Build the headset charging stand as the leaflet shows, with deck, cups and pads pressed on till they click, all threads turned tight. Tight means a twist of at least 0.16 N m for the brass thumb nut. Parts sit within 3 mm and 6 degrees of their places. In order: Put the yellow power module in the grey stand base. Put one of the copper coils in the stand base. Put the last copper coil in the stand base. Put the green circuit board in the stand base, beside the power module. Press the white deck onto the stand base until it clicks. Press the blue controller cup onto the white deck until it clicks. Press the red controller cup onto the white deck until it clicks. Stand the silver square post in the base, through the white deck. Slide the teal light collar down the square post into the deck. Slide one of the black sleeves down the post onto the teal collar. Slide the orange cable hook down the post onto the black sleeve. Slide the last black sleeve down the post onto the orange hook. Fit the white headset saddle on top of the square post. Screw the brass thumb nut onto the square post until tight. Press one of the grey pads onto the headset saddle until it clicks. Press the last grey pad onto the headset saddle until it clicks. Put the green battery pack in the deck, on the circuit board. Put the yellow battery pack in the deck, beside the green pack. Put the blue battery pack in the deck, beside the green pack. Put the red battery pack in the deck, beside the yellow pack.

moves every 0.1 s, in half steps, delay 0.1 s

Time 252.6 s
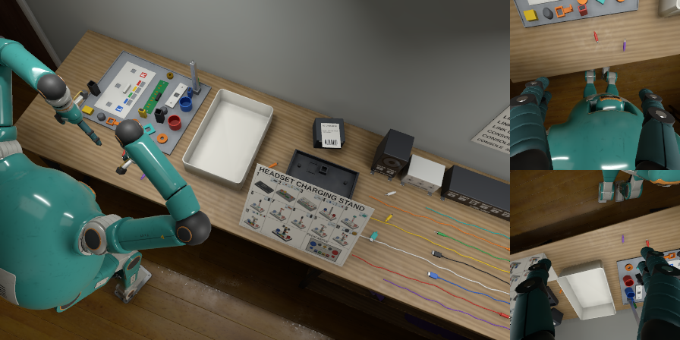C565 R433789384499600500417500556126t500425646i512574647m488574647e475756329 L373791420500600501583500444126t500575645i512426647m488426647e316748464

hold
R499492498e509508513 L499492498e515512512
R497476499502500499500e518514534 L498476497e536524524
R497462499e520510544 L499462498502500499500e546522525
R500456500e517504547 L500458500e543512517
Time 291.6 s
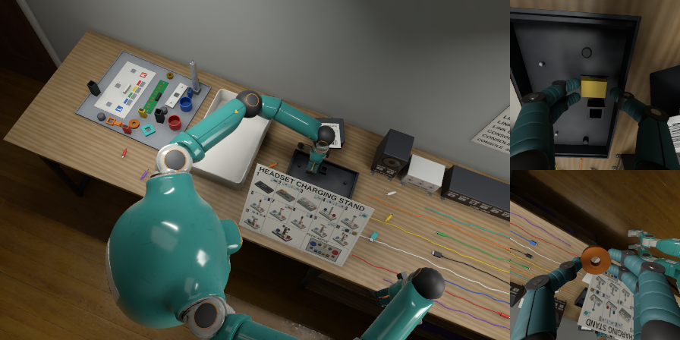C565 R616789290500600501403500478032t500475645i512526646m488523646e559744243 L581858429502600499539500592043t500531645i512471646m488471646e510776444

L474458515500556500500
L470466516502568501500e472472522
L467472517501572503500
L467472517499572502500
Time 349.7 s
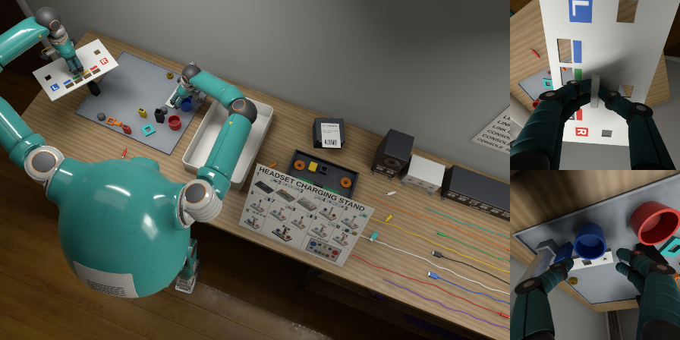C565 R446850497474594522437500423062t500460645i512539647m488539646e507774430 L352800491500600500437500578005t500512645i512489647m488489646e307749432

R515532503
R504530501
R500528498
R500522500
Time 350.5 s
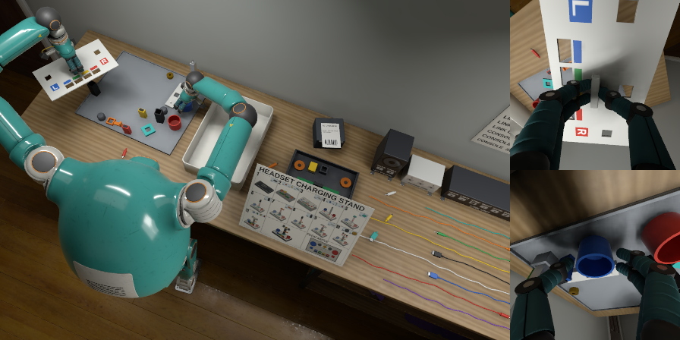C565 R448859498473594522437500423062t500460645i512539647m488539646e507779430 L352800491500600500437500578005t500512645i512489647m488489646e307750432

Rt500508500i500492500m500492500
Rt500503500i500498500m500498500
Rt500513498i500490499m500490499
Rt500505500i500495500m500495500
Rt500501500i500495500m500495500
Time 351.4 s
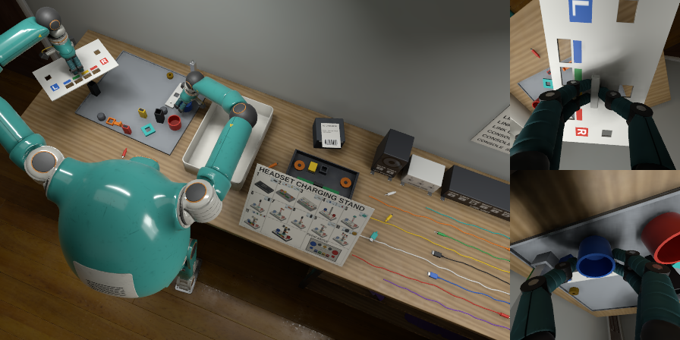C565 R448859498473594522437500423046t500469645i512532646m488532646e507779430 L352800491500600500437500578005t500512645i512489647m488489646e307750432

R500474500t500530489i500475493m500476493
R500448500
R502426500
R515412495503486495500
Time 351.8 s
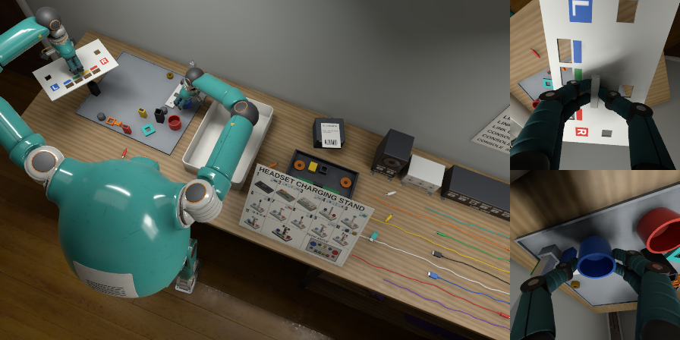C565 R449849498473594523437501423045t500469645i512532646m488532646e509773429 L352800491500600500437500578005t500512645i512489647m488489646e307750432

R538408486508462488500e533442481
R559412478508442482500
R570424473510432480500
R574434472510428478500
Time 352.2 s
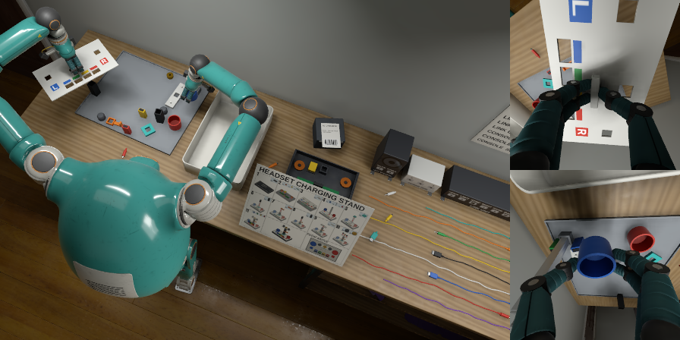C565 R460830493477595520471513405045t500469645i512532646m488532646e518762424 L352800491500600500437500578005t500512645i512489647m488489646e307749432

R574436472508426478500
R572436471506424480500
R574436472506424480500
R574436472504424481500
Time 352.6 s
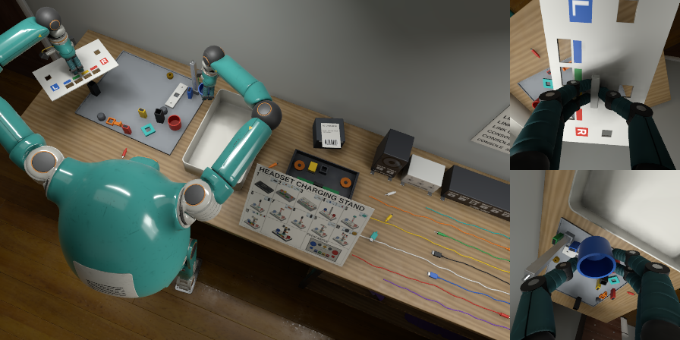C565 R476817487483597515528519406045t500469645i512532646m488532646e527756416 L352800491500600500437500578005t500512645i512489647m488489646e307750432

R573434470503424483500
R574434472503424483500
R574434472503424483500
R573436470499424486500e518474470 Lt500474485i500524488m500523488
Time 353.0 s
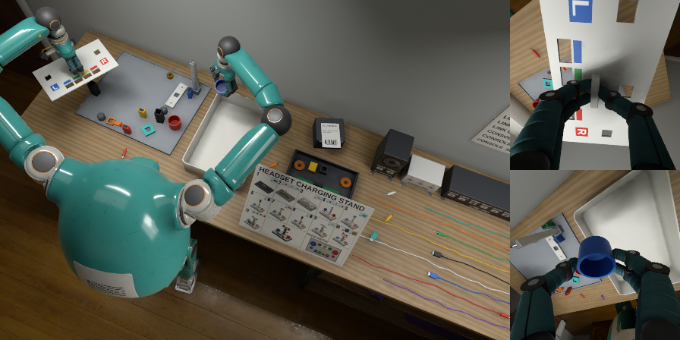C565 R492802480489599510576515436045t500469645i512532646m488532646e533751409 L352800491500600500437500578005t500512645i512489647m488489646e307750432

R573436470497422486500e516476470
R574434472497422486500e511476475
R574436472498422488500
R572434473496424491500
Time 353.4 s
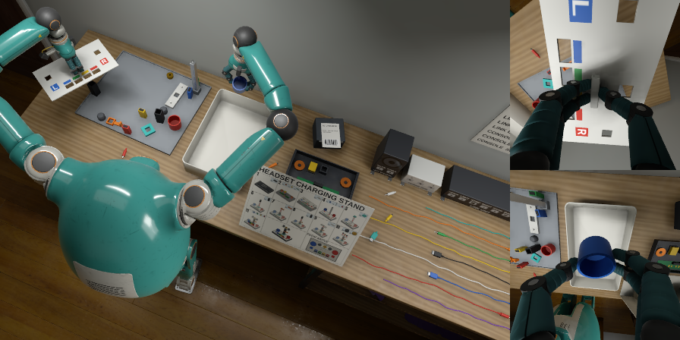C565 R508788474494600504599506488045t500469645i512532646m488532646e536746403 L352800491500600500437500578005t500512645i512489647m488489646e307749432

R576438472494422491500
R563460477494434491500
R545496482495452495500
R524518489497472496500
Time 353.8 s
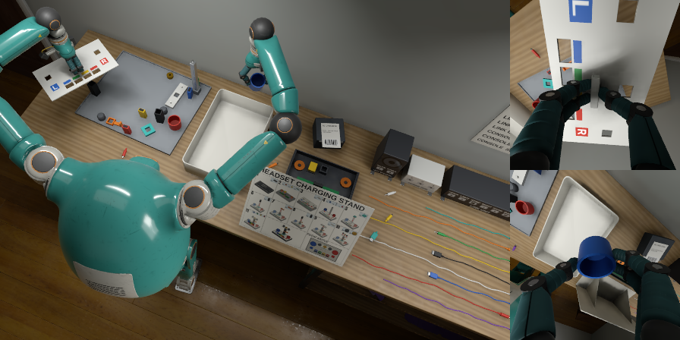C565 R521780468499600500594501535045t500469645i512532646m488532646e538745400 L352800491500600500437500578005t500512645i512489647m488489646e307749432

R509514496500488498500
hold
hold
hold
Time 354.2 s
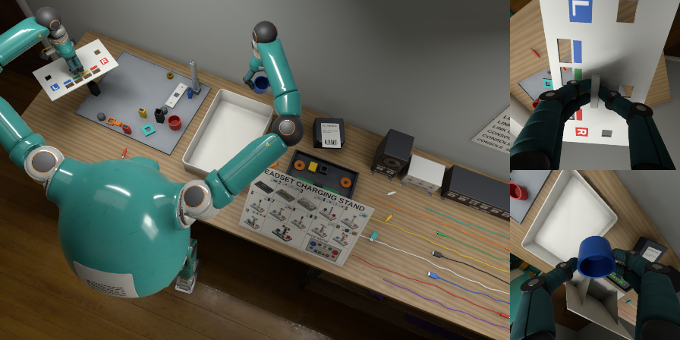C565 R523782468500600500592500540045t500469645i512532646m488532646e539746399 L352800491500600500437500578005t500512645i512489647m488489646e307749432

hold
B500499499
B500498495
B501496487
B501493477
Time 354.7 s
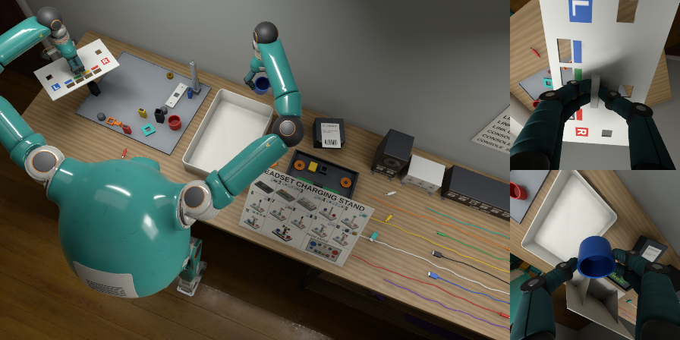C565 R525782466500600500592500538045t500469645i512532646m488532646e540746397 L355800492501600500439500579005t500512645i512489647m488489646e309749434

B501489468
B501486459
B502484451
B502482444
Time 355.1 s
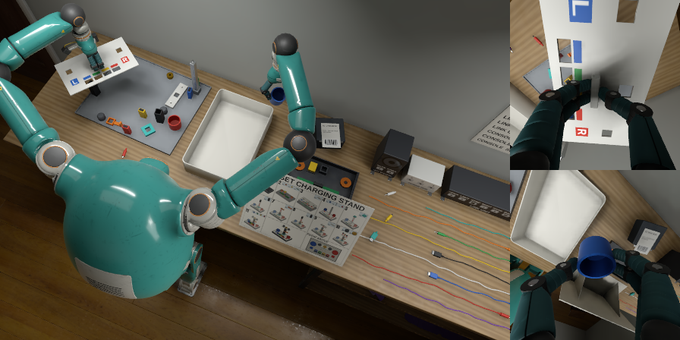C565 R544782451500600500596500527045t500469645i512532646m488532646e550746381 L378800497500600500449500586005t500512645i512489647m488489646e325749446

B502479437
B502477431
B502476427
B502475424
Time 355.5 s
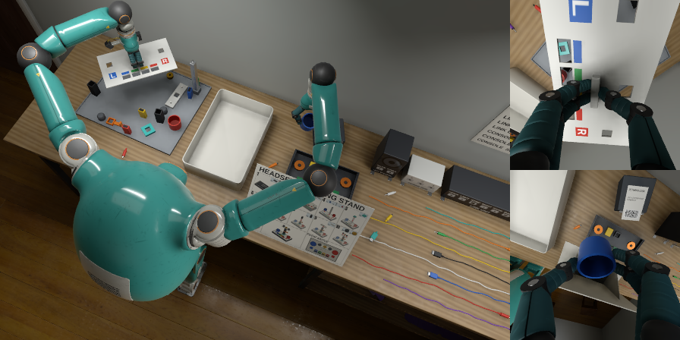C565 R570782423500600500600500507045t500469645i512532647m488532646e563746352 L417800501500600500467500594005t500512645i512489647m488489646e355749461

B502474420
B502473419
B502473418
B501473419
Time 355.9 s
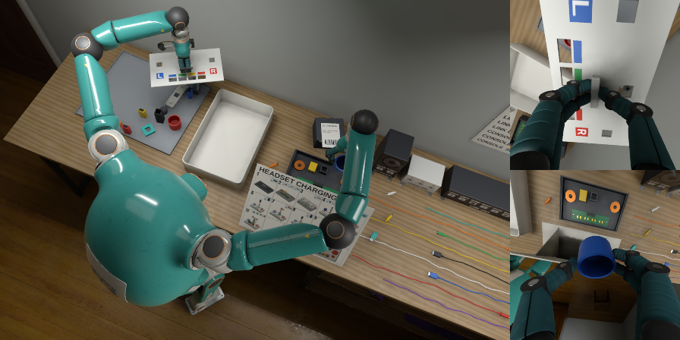C565 R594782382500600500598500483045t500469645i512532647m488532646e569746315 L464800495500600500491500600005t500512645i512489647m488489646e394749471

B501474422
B502475425
B502477429
B502479434
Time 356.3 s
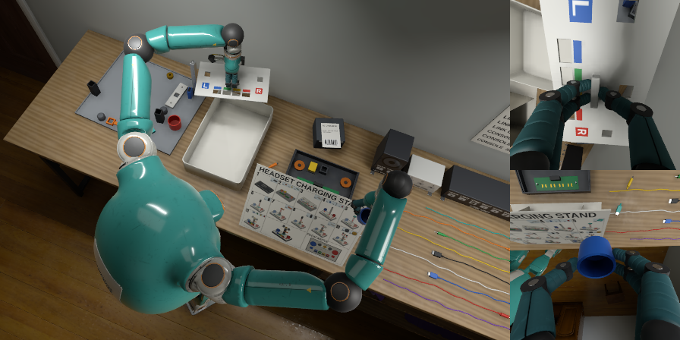C565 R606782339500600500592500461045t500469645i512532646m488532646e567746280 L505800478500600500514500599005t500512645i512489647m488489646e432749471

B502480440
B502483448
B501485455
B501488463
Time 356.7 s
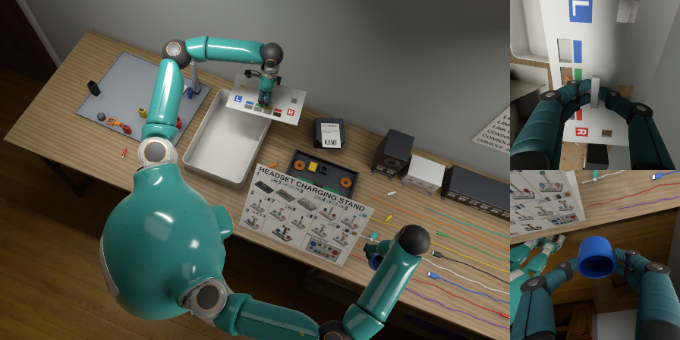C565 R609782307500600500584500446045t500469645i512532646m488532646e561746255 L532800461500600500530500596005t500512645i512489647m488489646e459749466

B501491472
B501494481
B501497491
hold
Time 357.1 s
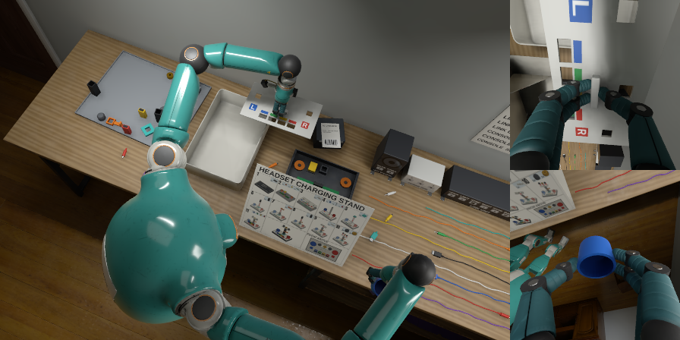C565 R608782295500600500581500441045t500469645i512532646m488532646e557746246 L542800454500600500535500594005t500512645i512489647m488489646e468749463

hold
hold
hold
hold
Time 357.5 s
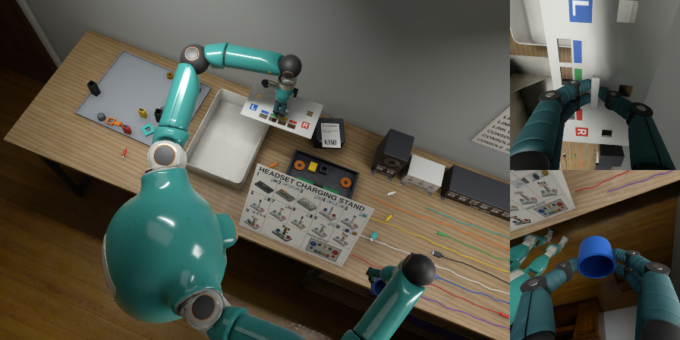C565 R608782295500600500581500441045t500469645i512532647m488532646e557746247 L541800454501600500535500594005t500512645i512489647m488489646e468749463

hold
hold
L511512487
L525526469
L542544451
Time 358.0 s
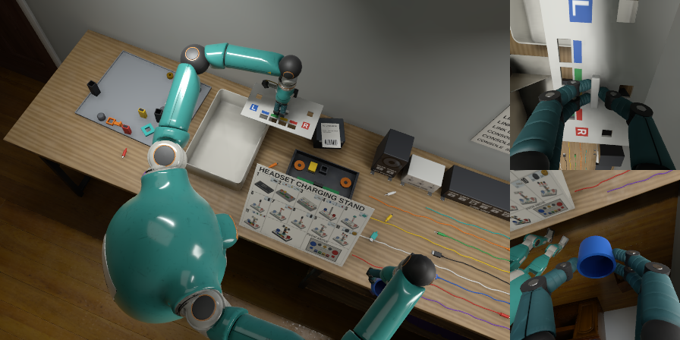C565 R608782295500600500581500441045t500469645i512532647m488532646e557746247 L543802452500600500535500594005t500512645i512489647m488489646e471750462

L552554440
L557562433497500501500
L560564428
L563568426
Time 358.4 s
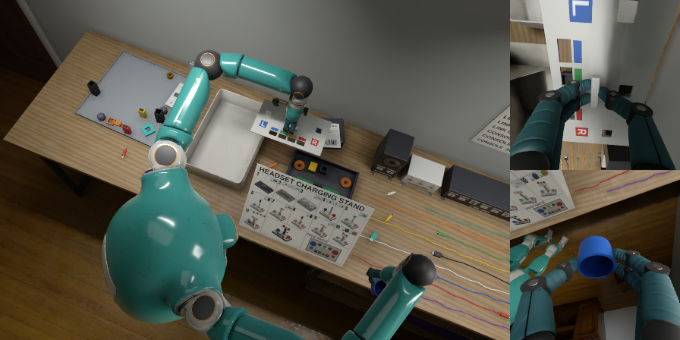C565 R608782295500600499581500441045t500469645i512532647m488532646e557746247 L554814439499600499535501594005t500512645i512489647m488489646e486755458

L563566426
L564568424498502499500e576530456
L563568426t500475486i500524487m500524488e574534451
L560566428498500499500e571538446
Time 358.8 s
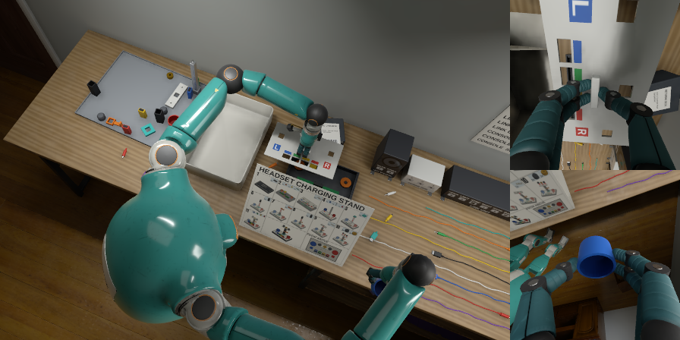C565 R608782295500600499581500441045t500469645i512532647m488532646e557746247 L568829423499600498536502593005t500512645i512489647m488489646e502762449

L561568426e570542437
L557566433e562542436
L550564441500500500500
L530560462
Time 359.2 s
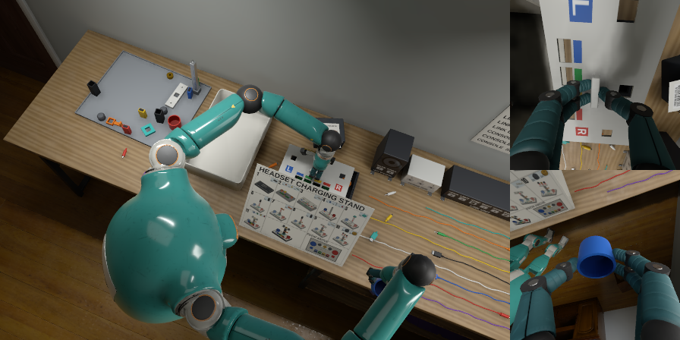C565 R608782295500600500581500441045t500469645i512532647m488532646e557746247 L581844408499600498536503593005t500512645i512489646m488489646e516772435

L514548484
L503528497
hold
L500500500
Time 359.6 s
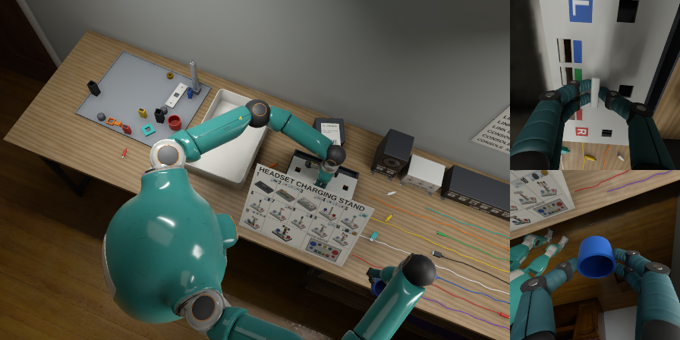C565 R608782295500600499581500441045t500469645i512532646m488532646e557745247 L584852405498600498536503593005t500512645i512489646m488489646e518776432

L500500500
L501500503
L504504514498500499500
L507508528497500501500
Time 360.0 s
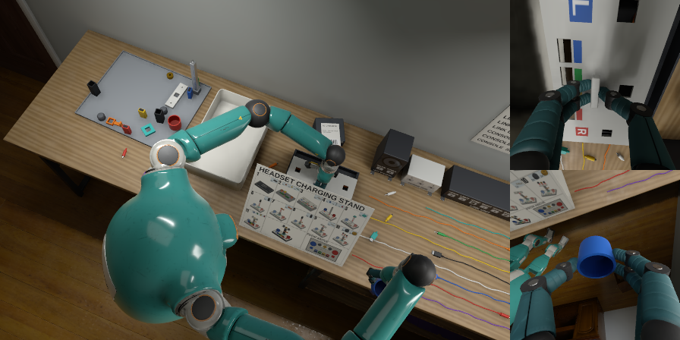C565 R608782295500600500581500441045t500469645i512532647m488532646e557745247 L585853405499600497536503593005t500512645i512489646m488489646e518777432

L511512535497500501500
L511512535497502501500
L509514529
L508510520
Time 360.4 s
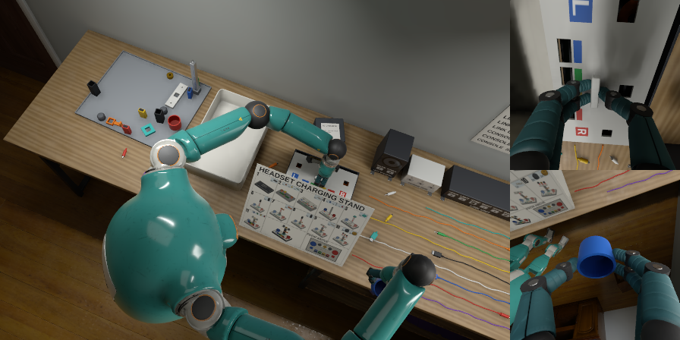C565 R608782295500600500581500441045t500469645i512532647m488532646e557746247 L587855412497600495536505593005t500512645i512489646m488489646e518780432

L505508510
L501508504
L500508500
L498506499
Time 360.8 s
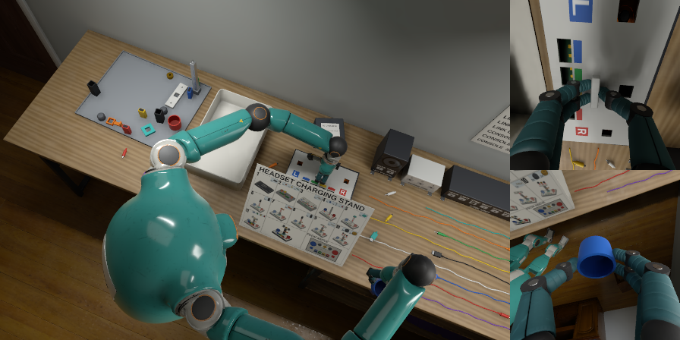C565 R608782295500600500581500441045t500469645i512532646m488532646e557745247 L588857414498600495536505593005t500512645i512489646m488489646e519781431

L500504500
L503502503
L505502504
L506502502
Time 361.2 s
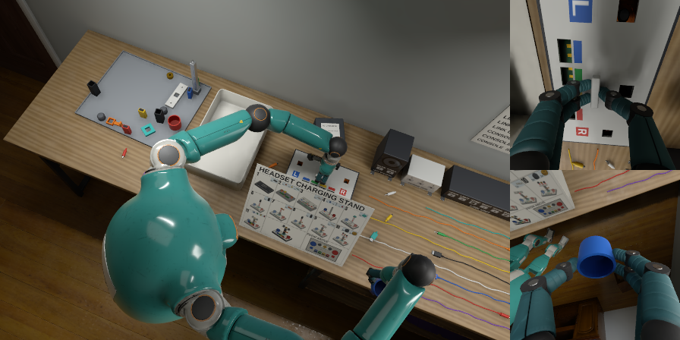C565 R608782295500600500581500441045t500469645i512532646m488532646e557746247 L588858414498600495536505593005t500512645i512489646m488489646e519782430

L506502502
hold
L505502504
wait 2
L502504501501500496500
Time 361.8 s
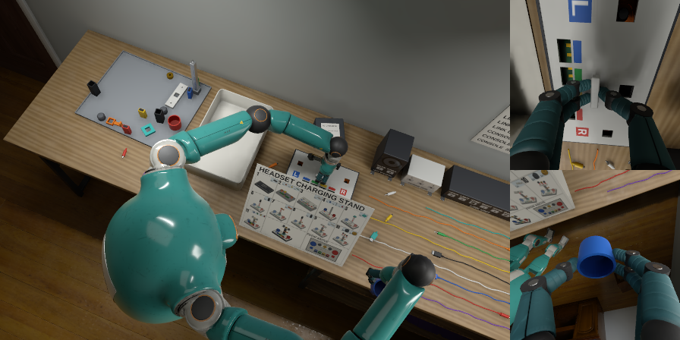C565 R608782295500600500581500441045t500469645i512532646m488532646e557746247 L588858414497600495537505593005t500512645i512489646m488489646e519782430

L498508499
L498512499501500498500
L498520499
L498526499502500501500
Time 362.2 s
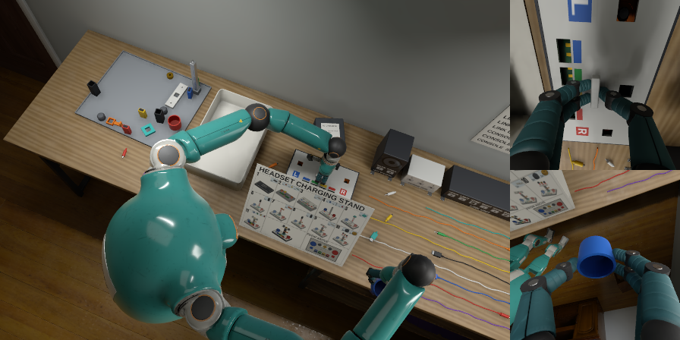C565 R608782295500600500581500441045t500469645i512532647m488532646e557745247 L588858414500600496536504593005t500512645i512489646m488489646e518781431

L498530499t500473484i500523489m500522489
L498530499
hold
hold
hold
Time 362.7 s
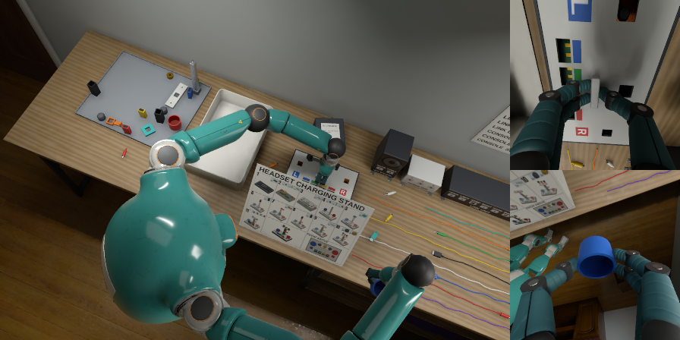C565 R608782295500600500581500441045t500469645i512532647m488532646e557746247 L588858414500600497536503593005t500512644i512489646m488489646e519781431

L500510500
L500496500
L500492500
hold
hold
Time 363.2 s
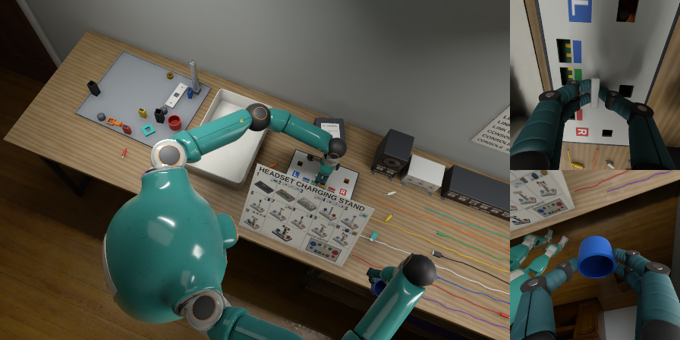C565 R609782295500600499581500441045t500469645i512532646m488532646e557746247 L588858414499600497536504593005t500512644i512489646m488489646e518781432

hold
L500498500t500479489i500518492m500517492
Lt500493497i500506498m500506498
L500482500t500501500i500499500m500499500
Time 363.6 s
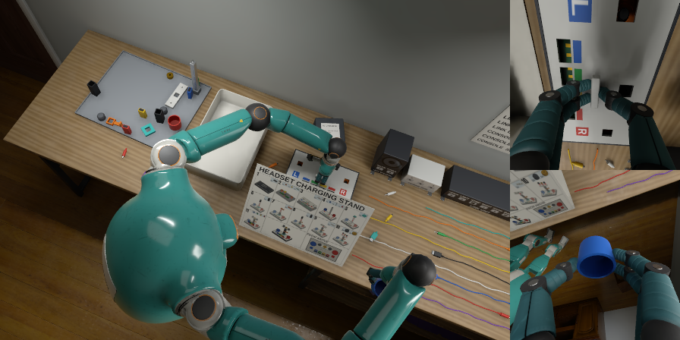C565 R608782295500600500581500441045t500469645i512532647m488532646e557745246 L588858414499600497536503593007t500512645i512489647m488489647e518781432

L496460501498500499500t500502500i500498500m500498500
L484438505497502495500t500502499i500497499m500497499
L465432511498504493500t500504500i500495500m500495500
L443420519495506490500
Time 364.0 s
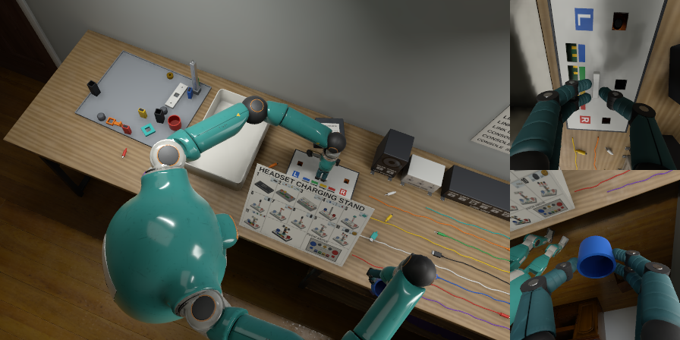C565 R608782295500600500581500441045t500469645i512532647m488532646e557745247 L584846415503600496538503592013t500515644i512486646m488486646e513773439

L427410524492510487500t500503501i500497500
L418408525492510485500
L416406524495510484500m500499500
L418408523495510484500
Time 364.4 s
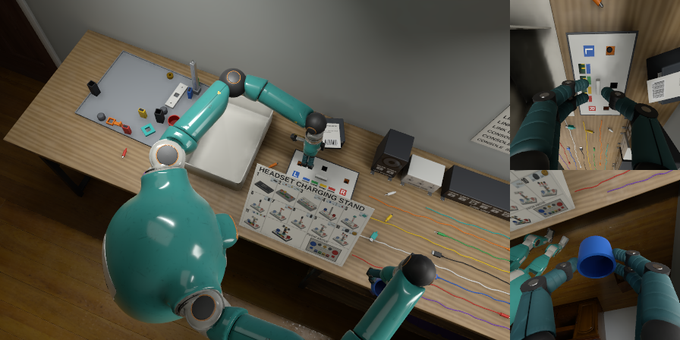C565 R608782295500600500581500441045t500469645i512532647m488532646e557745247 L568826420514599491545501590018t500518645i512483646m488483647e492761456

L425420523494510485500
L444462517495508490500
L465504511497504495500
Rt500529490 L485516506498502499500
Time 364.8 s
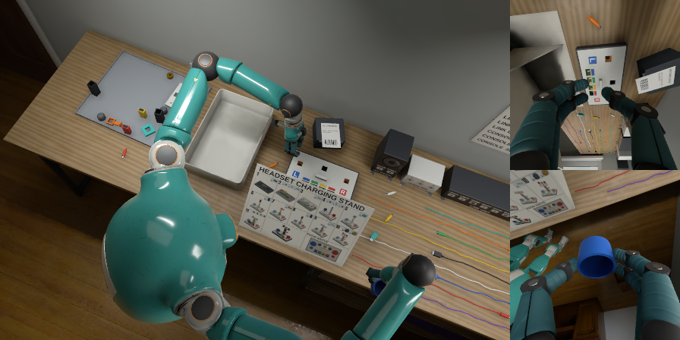C565 R608782295500600500581500441045t500469645i512532647m488532646e557746247 L555817424523597488549499587018t500518645i512483646m488483647e475757463

Le496494501
hold
hold
hold
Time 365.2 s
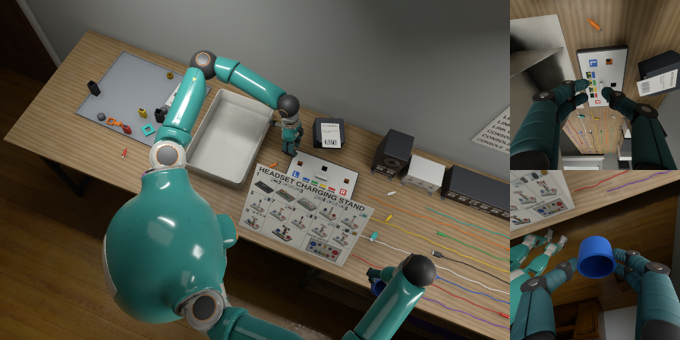C565 R608782295500600500581500441045t500469645i512532646m488532646e558746247 L555818424523597487550500587018t500518645i512483646m488483647e475756463

B500502505
B499506513
B497511523
B496515532
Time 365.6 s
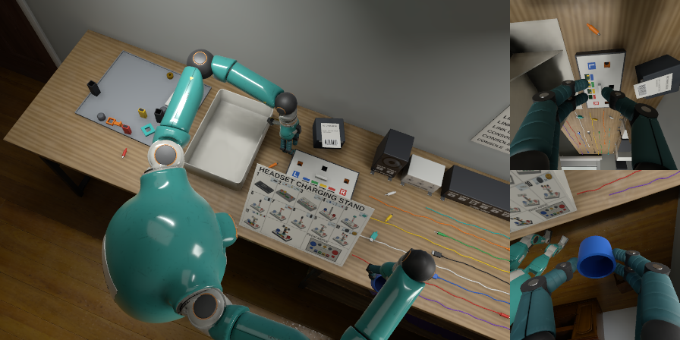C565 R609783302500600500583500444045t500469645i512532646m488532646e559746252 L550818429523597488547500589018t500518645i512483646m488483647e469756466

B496519540
B495522548
B494525555
B492528562
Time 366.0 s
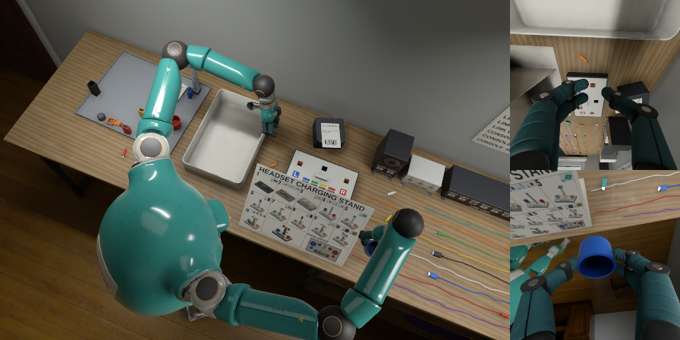C565 R605782332500600500590500456045t500469645i512532646m488532646e564746275 L530818449524597491534500594018t500518645i512483646m488483647e444756474

B491531569
B491533572
L498500499 B491535577
B490536580
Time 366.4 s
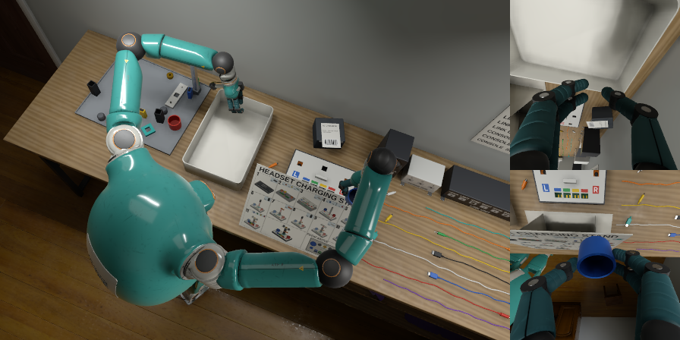C565 R592782376500600499597500477045t500469645i512532646m488532646e564746312 L493818474526597497513500599018t500518645i512483646m488483647e404756479

B490537581
B489537582
B489537581
B490536579
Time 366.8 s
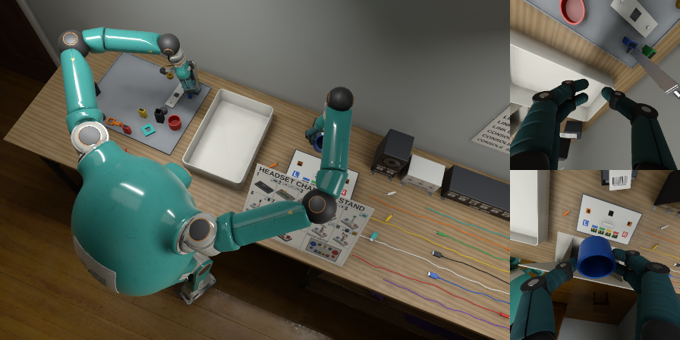C565 R566782421500600499600500501045t500469645i512532647m488532646e554746351 L446818492526597503488500599018t500518645i512483646m488483647e359756475

B491535577
B491533573
B491531568
B492528562
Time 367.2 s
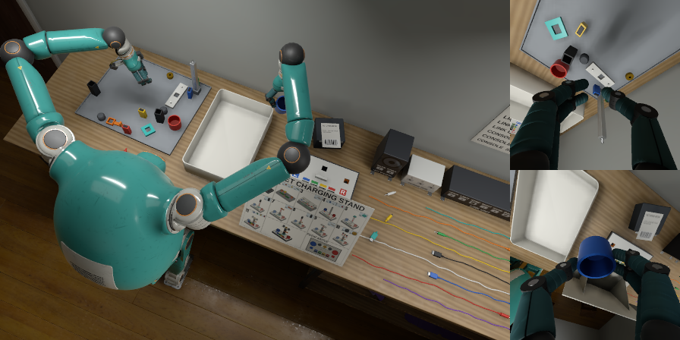C565 R534782455500600499597500523045t500469645i512532647m488532646e538746384 L401818498525597509466500594018t500518645i512483646m488483647e320756462

B494525556
B495522548
B496518541
B496514532
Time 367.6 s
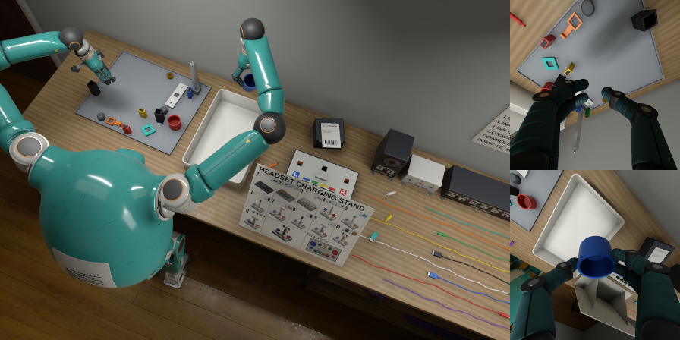C565 R508782473500600499593500538045t500469645i512532647m488532646e523746404 L371818496523597512453500588018t500518645i512483646m488483647e296756448

B497510522
B499507513
hold
hold
